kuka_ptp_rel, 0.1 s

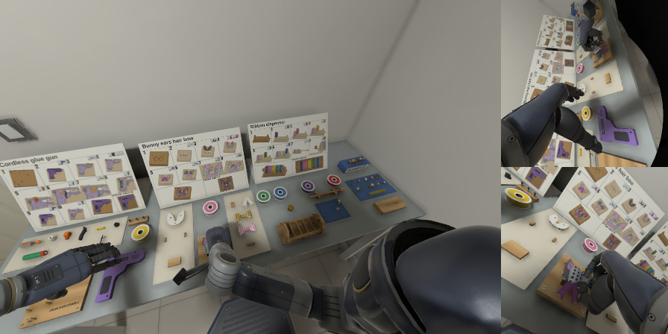R joints 51 2 -113 106 -34 -80 58, 344 46 52, 11 4 -99, 99 5 11, 2, tips 17 35 106, 19 57 107, 6 45 63, -10 42 56, -22 42 51. L joints 101 23 -50 121 67 -115 -82, 310 354 179, 27 17 -95, -43 90 4, 96, tips 15 12 123, 21 -106 124, 4 -106 125, -13 -107 122, -28 -104 102. Torso joints 626. Base. Camera 109 -20 688, 66 -18 -73, -26 -96 0

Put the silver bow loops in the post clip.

R: PTP_REL {A1 0.19, A2 -0.59, A3 0.36, A4 -1.17, A5 -0.24, A6 0.79, A7 -0.34}
R: GRIP(0.0)
L: PTP_REL {A1 -0.13, A2 0.02, A3 -0.06, A4 0.05, A5 -0.08, A6 0.07, A7 0.14}
